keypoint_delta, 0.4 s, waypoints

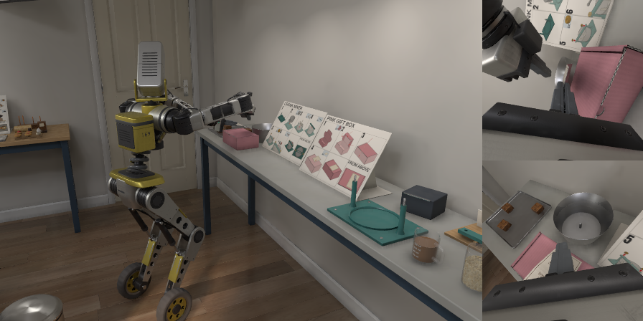R 43 466 2277, 26 67 70, 94 0 -35, 0. L -41 492 2242, 93 21 30, -19 98 -9, 0. Base. Camera 632, 0 31 95, 100 1 0

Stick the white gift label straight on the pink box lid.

R500500500 L493516501500504498502495498 B500500500
